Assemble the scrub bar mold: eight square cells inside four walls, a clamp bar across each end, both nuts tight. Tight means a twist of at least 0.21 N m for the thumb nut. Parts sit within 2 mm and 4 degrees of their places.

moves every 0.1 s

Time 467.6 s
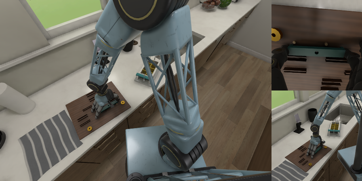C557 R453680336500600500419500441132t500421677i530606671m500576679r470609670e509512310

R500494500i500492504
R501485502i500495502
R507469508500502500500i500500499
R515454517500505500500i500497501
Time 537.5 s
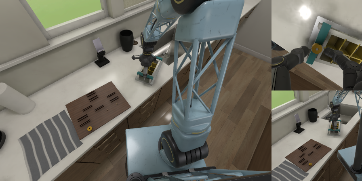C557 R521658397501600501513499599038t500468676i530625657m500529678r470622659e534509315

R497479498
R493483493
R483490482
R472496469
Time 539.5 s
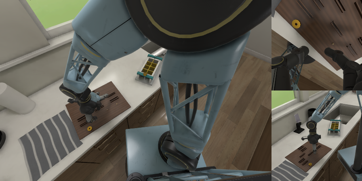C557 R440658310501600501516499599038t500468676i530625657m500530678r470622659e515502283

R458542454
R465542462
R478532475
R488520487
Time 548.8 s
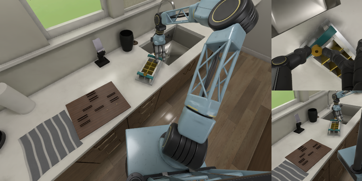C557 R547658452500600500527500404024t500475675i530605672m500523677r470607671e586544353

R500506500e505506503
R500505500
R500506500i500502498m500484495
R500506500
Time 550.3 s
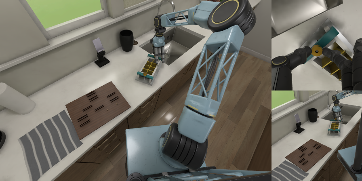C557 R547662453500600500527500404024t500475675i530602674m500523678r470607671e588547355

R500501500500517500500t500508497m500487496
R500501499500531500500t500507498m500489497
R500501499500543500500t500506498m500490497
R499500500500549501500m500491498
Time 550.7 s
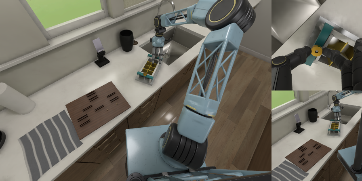C557 R548662453500600500488500401025t500475675i530602674m500523678r470607671e583544354

R499501500500550500500t500506498m500492498
R499501500500549500500r500501499
R499500499500549500500t500505499i500507496m500493498
R499501499500550500500r500502499
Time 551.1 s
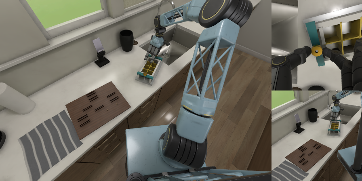C557 R548662453500600500427500432025t500475675i530602674m500523678r470605672e576540353

R499501499499550500500i500507495
R499501500499550500500r500505497
R499501500500549500500i500504497
R499500500500549500500
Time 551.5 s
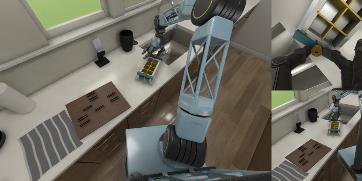C557 R547662452500600500400500496025t500474676i530604673m500523678r470609670e567537353

R499500500500549500500m500494499r500501499
R499500500500550500500
R499500500500550500500
R498500500500550501500
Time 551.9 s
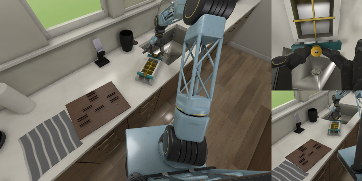C557 R548662453500600500421500562025t500474676i530605672m500522678r470606672e559535353

R499500500500549501500
R499500500499549500500
R498501500499549500500
R499501500500550500500
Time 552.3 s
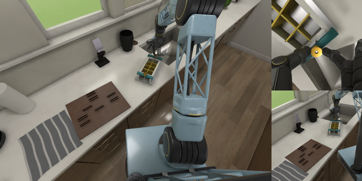C557 R547662453500600500480500598025t500474676i530605672m500522678r470606672e551535353

R499500500500550500500
R499500500500549500500
R499501500499549500500
R500501500500549500500
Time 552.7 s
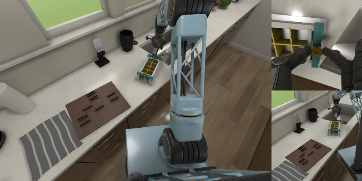C557 R547662453500600500548500588025t500475676i530605672m500523678r470606672e542535353

R499501500500550500500
R500500499500550500500
R500501499499550500500
R500501499499549500500
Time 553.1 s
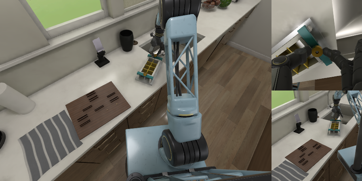C557 R548662453500600500593500536025t500476675i530605672m500524679r470606672e534536353

R499501499499549500500
R499501499500549500500
R499501499500550500500
R499501499500550500500
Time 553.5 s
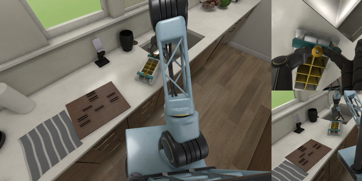C557 R548662453500600500594500467025t500476675i530605672m500524679r470606672e526538353

R499501499499550501500
R499501499499549501500
R499501499499549500500
R499501499499549500500
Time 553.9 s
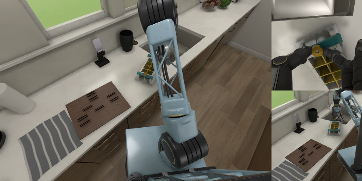C557 R548662453500600500551500414025t500476675i530605672m500524679r470606672e518541354

R499501499500550500500
R499501499500550500500
R498501499499539500500t500503499i500506496m500491497r500505496
R499502499499520500500
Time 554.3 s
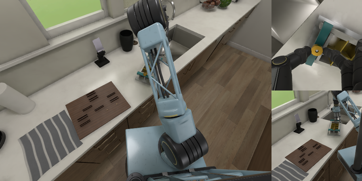C557 R547662453500600500487500401025t500475676i530605672m500523678r470606672e511544354

hold
Rm500494498
hold
Rt500503499i500503498m500496499r500505497
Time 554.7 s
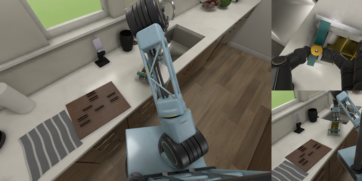C557 R547662453500600500482500402024t500475676i530608671m500522678r470605672e511544354

R501500499500498500500t500501500i500501499m500499500r500502499
R501501499500495500500t500499500i500499500m500501500r500501500
R501501500500487500500i500499500
R501500500500478500500t500499500i500502499m500501500r500499501
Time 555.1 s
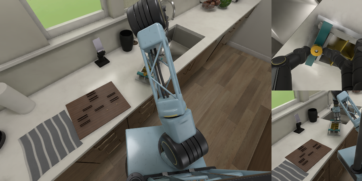C557 R548662453500600500495500400028t500473676i530602674m500524678r470605672e512544354

R500499500500467500500t500499500m500501500r500498501
R500499500500457500500t500497500i500508495m500503500r500501500
R500500500501452500500t500497500r500501499
R500499500501451500500
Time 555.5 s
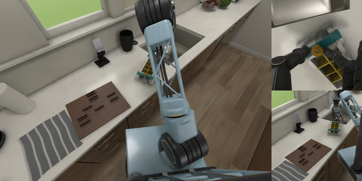C557 R548662452500600500552500415033t500471676i530609670m500527678r470605672e518541354

R500499500500451500500t500499500i500503498r500503498
R500499500500451500500i500503498
R501500502501510500500t500503499m500495498r500501499
Rm500492498r500501500
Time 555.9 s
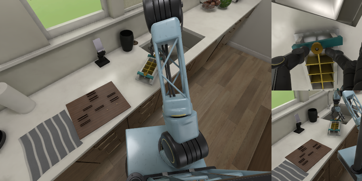C557 R547662452500600500575500434036t500470676i530612668m500529678r470607670e523538353

Rt500501500i500504497r500505497
Ri500507494m500499500r500512492
hold
hold
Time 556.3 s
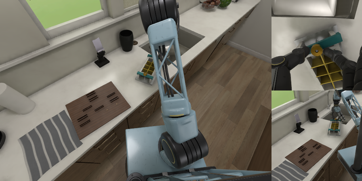C557 R547662453500600500565500424033t500471676i530614666m500527678r470616664e520540353

R500498500i500506495m500501500r500505496
R500497499t500499500r500505496
Ri500506495r500505496
Ri500505496r500505495
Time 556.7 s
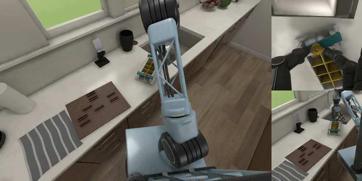C557 R547662452500600500566500425034t500470676i530616665m500527678r470621660e521539353

Ri500505496
hold
Ri500505496
Ri500505495
Ri500505496
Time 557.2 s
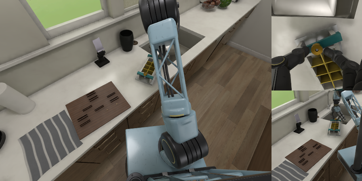C557 R547662452500600500566500425034t500470676i530621660m500527678r470624657e521539353

R501500500
Ri500505496
R501500500i500502498
hold
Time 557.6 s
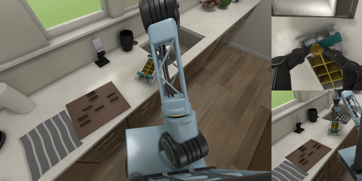C557 R548662452500600500566500425034t500470676i530625657m500527678r470624657e521539353

hold
R502500501i500502498
R503500502
R503500502
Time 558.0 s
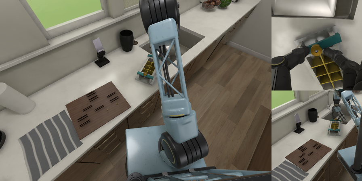C557 R548662453500600500566500424034t500470676i530622659m500527678r470624657e521539354

hold
hold
hold
R500499500500501500500t500504500i500502498m500497500
R500499500500502500500t500507500m500494500
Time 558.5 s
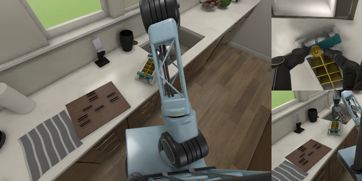C557 R549662453500600500565500424034t500470676i530622659m500527678r470624657e521540354

R500500500500504500500t500510500m500491500
R500500500500509500500t500502499i500502498m500497499r500499501
R500500500499524500500t500503498i500498501m500495498r500495504
R500501500499539500500i500495504r500493506
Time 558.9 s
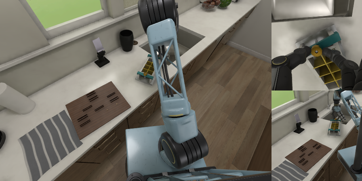C557 R549661453500600500552500415026t500474676i530620661m500523678r470623658e519541354

R500501500500547500500t500507498i500494505m500492498r500492506
R500501500500549500500t500506499i500496503r500492506
R500500500500543500500i500498502r500492506
R500501500499526500500i500498501r500492505
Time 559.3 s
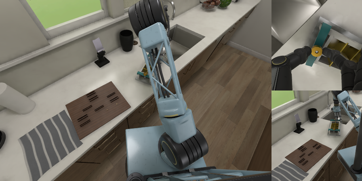C557 R549661453500600500490500401025t500475676i530613667m500523678r470614665e512544355

Rr500492505
Ri500499501r500492505
R500500500
Ri500504497m500493498r500496503
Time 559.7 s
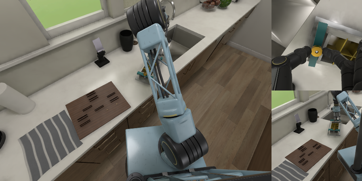C557 R549661453500600499481499402025t500475676i530608670m500523678r470605671e511545355

R500500500500498500500t500502499i500501499m500497499r500500499
R500500500501496500500t500499500i500499501m500500501r500503498
R500501500501490500500m500501500
R500500500500482500500t500499500
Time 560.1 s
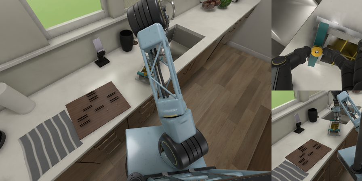C557 R549661453500600500488500401027t500474676i530607671m500524678r470606670e512544355

R500500500500470500500t500499500m500501499
R500500500500459500500t500498500m500502500
R501499499501453500500t500497500m500503500
R500499500501451500500t500497500m500502500
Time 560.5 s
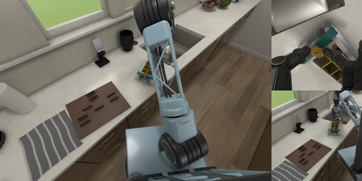C557 R549662453500600500539500408031t500472676i530608671m500526678r470607670e518541354

R500499500500451500500i500505497r500505497
R500500500500451500500i500511492r500511493
R500499501500451500500i500513490r500514490
R501499500501451500500r500511492
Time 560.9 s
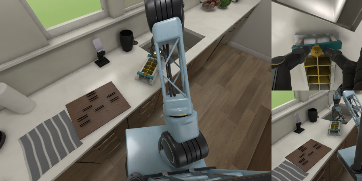C557 R549662453500600500589500455034t500470676i530616665m500527678r470616664e526538354

R500499500501451500500r500508494
R500500499500451500500i500505496r500505496
R500499500500451500500
R500500500500452500500i500503497
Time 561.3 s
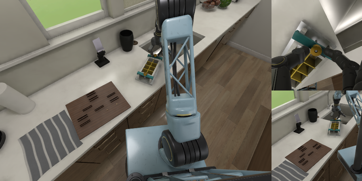C557 R548662453501600500597499523034t500470676i530622660m500527678r470623658e533536353

R501500500500452501500i500503497r500502498
R501500499500451500500i500503497
R501499500500451500500i500504496
R499499500500451500500
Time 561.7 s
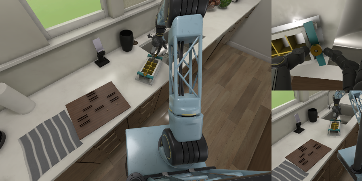C557 R549662453501600500560500580034t500470676i530621660m500527678r470622660e541535353

R500499500500451500500
R501500500500451500500i500505496
R501500500500451500500
R500500500500451501500i500503497
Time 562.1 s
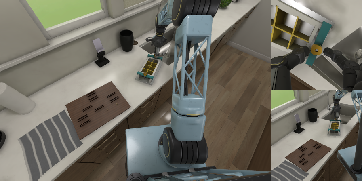C557 R549662453501600500495500600034t500470676i530624657m500527678r470622659e549535353

R500500500500452501500
R501499500501452500500
R500499500501451500500
R500500499500451500500
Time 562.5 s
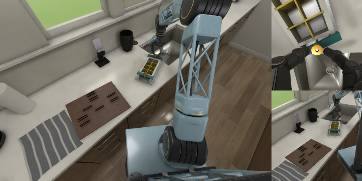C557 R548661453500600500432500573034t500470676i530625657m500527678r470622659e557535353

R501500500500451500500
R501500500500451500500
R500500500500451500500
R500500500500452500500
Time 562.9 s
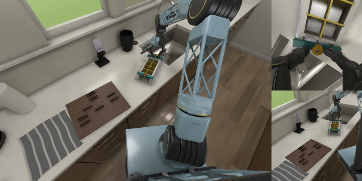C557 R549662453500600500401500513034t500470676i530625657m500527678r470622659e565537353

R500500500500452500500
R501499500501451500500
R501500500501451500500
R501500500500451500500
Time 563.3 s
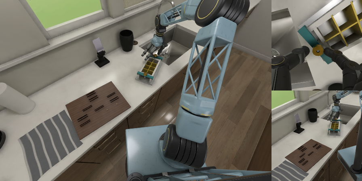C557 R549661453500600500416500446035t500470676i530625657m500528678r470622659e573539353

R500500500500451500500
R500500500500451500500
R500500499500452500500
R500500500500452500500
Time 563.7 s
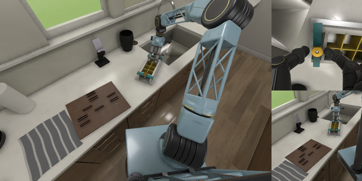C557 R549662453500600500470500405035t500470676i530625657m500528678r470622659e581542354

R500500500501451500500
R500500500500457500500
R500500500500474500500
hold
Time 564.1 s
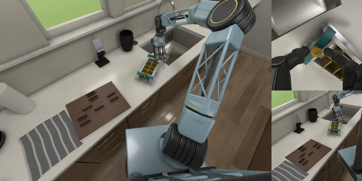C557 R548662453500600500526500403035t500470676i530625657m500528678r470622659e587546354

R500500499
hold
hold
R499500500
R497500499
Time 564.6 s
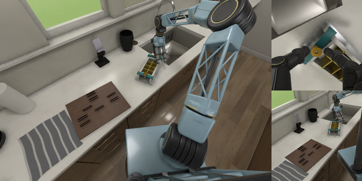C557 R548662453500600500527500404035t500470676i530625657m500528678r470622659e587546354

R497500499
hold
hold
R500500500500501500500t500501500
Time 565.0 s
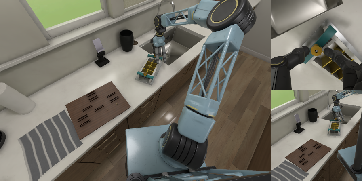C557 R548662453500600500526500404035t500470676i530625657m500528678r470622659e586546354

R500500500500502500500t500504500m500496500
R500500500500504500500t500508500m500493500
R500500500500509500500t500505500m500494500
R499500500500523500500t500501500m500495500
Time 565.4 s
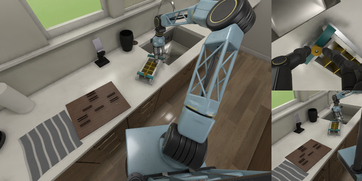C557 R548662453500600500517500401027t500474676i530625657m500524678r470622659e586545354

R499500500500538500500t500502499i500499501m500497499r500502498
R499499500500547500500t500505498i500494505m500492497r500499501e485492499
R500500500500549500500i500493506r500495504
R500500500500550501500t500506498i500493506r500493505
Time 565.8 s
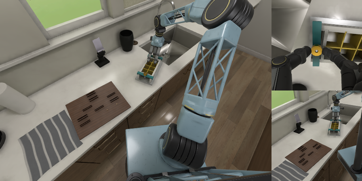C557 R547662453500600500453500412025t500475676i530620661m500523678r470619662e580542354

R500499500500550500500i500492506r500493506
R500500500499550500500i500492506r500492506
R500500500499550500500t500505499i500492506r500492505
R500500500500550500500i500492505r500495504
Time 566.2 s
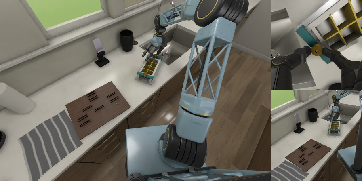C557 R548662453500600500407500464025t500475676i530611668m500523678r470609669e572539353

R500500499500550500500i500492505m500492498r500497502
R499500499500550500500r500497502
R499500500500550500500i500494503r500501499
R499500500500550500500
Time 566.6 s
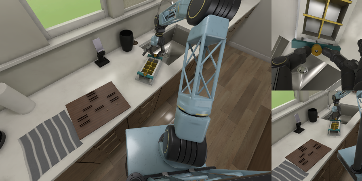C557 R548662453500600500406500533025t500474676i530603672m500522678r470604673e563536353

R499500499499550501500
R499500499499550501500i500498501m500493498
R499500499500550500500
R499500499500550500500
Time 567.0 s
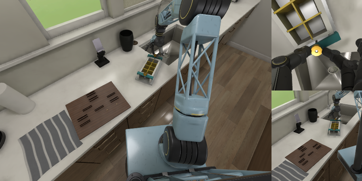C557 R548662453500600500450500587025t500474676i530600673m500523678r470606671e555535353

R499500499500550500500
R499501500499550500500
R499501500499550500500
R499501500500550500500
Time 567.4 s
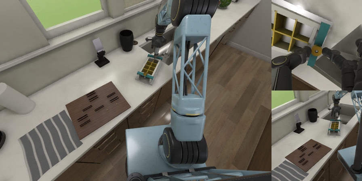C557 R548662453500600500519500598025t500475676i530600674m500523678r470606671e547535353

R499500499500550500500
R499501499500550500500
R499501500500550500500
R499501500500550500500
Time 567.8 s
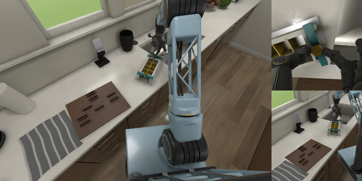C557 R548661453500600500579500562025t500475676i530600674m500523678r470606671e539535353

R499501500499550500500
R499501499499550500500
R499501499500550500500
R499501499500550500500
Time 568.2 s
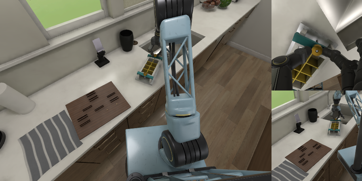C557 R548661453500600500600500496025t500475676i530600674m500524678r470606671e531536353

R499501500500550500500
R499502500499550500500
R499501499499550500500
R499502499499550500500
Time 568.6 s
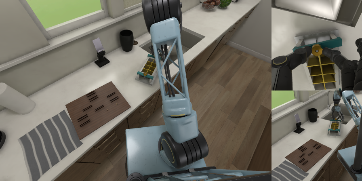C557 R548661453500600500573500431025t500476676i530600674m500524678r470606671e523539353

R498502499500550500500
R499502500500549500500
R499502499499549500500
R499502499499549500500
